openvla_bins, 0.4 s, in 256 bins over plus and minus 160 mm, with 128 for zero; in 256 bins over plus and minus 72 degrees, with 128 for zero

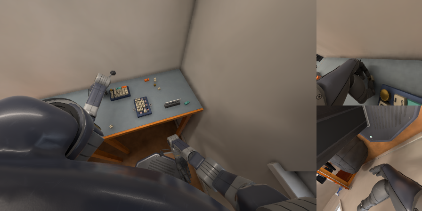R 167 445 644, 34 63 -70, 12 71 70, 96, tips 15 -12 123, 21 106 124, 4 106 125, -13 107 122, -28 104 102. L -403 -91 796, -6 49 87, 88 44 -19, 5, tips 18 -31 107, 18 -59 109, 6 -44 74, -10 -40 66, -21 -39 59. Base. Camera 1438, 0 -52 -86

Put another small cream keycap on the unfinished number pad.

128 128 128 128 128 128 255 128 128 128 128 128 128 128 128 128 128 128 128 128 128 128 132 117 109 128 132 134 6 127 127 127 127 129 128 128 128 125 128 128 125 129 127 125 128 128 128
